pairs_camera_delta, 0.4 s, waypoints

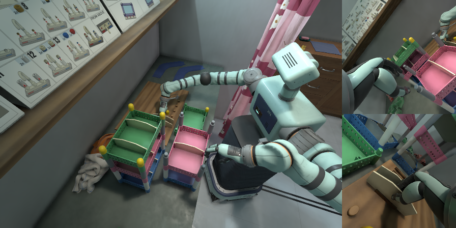R -54 21 1135, -6 70 71, -32 66 -68, 0, tips 13 32 104, 20 44 106, 5 44 105. L 159 158 590, -31 56 77, 89 46 2, 38, tips 12 -14 104, 20 -65 105, 6 -65 105. Base. Camera 935, 3 -65 -76

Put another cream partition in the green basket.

R: position x=+37 y=-35 z=-32 thumb thumb_x=+1 thumb_y=+10 thumb_z=-3 index index_x=-1 index_y=-6 index_z=-2 middle middle_x=+0 middle_y=-5 middle_z=-2 | L: position x=+0 y=+0 z=+0 grip=+1 thumb thumb_x=+0 thumb_y=+0 thumb_z=+0 index index_x=+0 index_y=+0 index_z=+0 middle middle_x=+0 middle_y=+0 middle_z=+0 | base forward=+0 left=+0 turn_left=+0.0
